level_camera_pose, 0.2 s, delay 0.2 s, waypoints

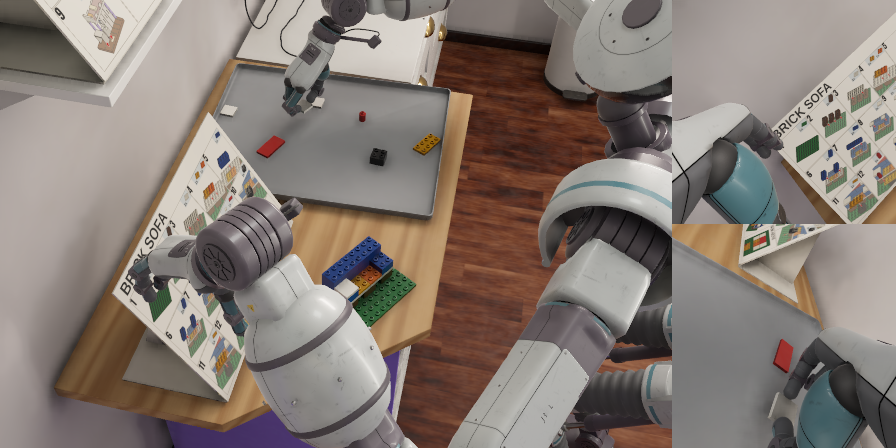R -72 1138 1369, -15 98 13, -65 0 -76, 13, tips 25 33 134, 26 79 136, 9 55 79. L -189 880 630, 0 100 0, 87 0 -49, 119, tips 21 14 152, 30 -130 154, 6 -130 154. Base. Camera 1183, 0 75 66, 100 -1 0
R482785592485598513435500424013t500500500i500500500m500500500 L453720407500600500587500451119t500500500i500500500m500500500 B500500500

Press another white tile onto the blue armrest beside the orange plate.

R483784590485598513435500424000t500505498i501493498m500499500 L453720408
